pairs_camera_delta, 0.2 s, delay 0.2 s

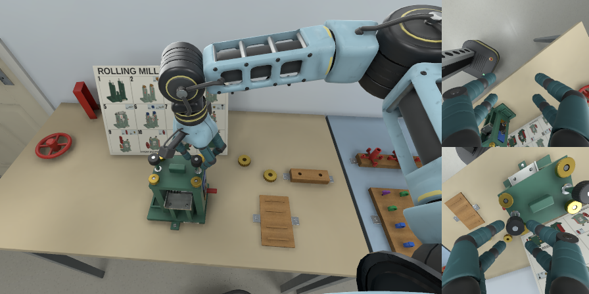R -47 17 503, 4 57 82, -85 -41 32, 30, tips 18 -23 131, 19 23 131, -19 23 131, -19 -23 131. L -460 156 332, 1 63 78, -72 -54 44, 56, tips 19 36 131, 19 -36 131, -19 -36 131, -19 36 131. Base. Camera 1486, 0 -62 -78

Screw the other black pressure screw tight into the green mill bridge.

R: position x=-5 y=-2 z=+2 rotation rx=+0.1 ry=-9.7 rz=-12.2 grip=-27 thumb thumb_x=+0 thumb_y=+26 thumb_z=-11 index index_x=+0 index_y=-36 index_z=-17 middle middle_x=+0 middle_y=-37 middle_z=-18 ring ring_x=+0 ring_y=+37 ring_z=-18 | L: position x=+0 y=+0 z=+0 grip=+1 thumb thumb_x=+0 thumb_y=+0 thumb_z=+0 index index_x=+0 index_y=+0 index_z=+0 middle middle_x=+0 middle_y=+0 middle_z=+0 ring ring_x=+0 ring_y=+1 ring_z=+0
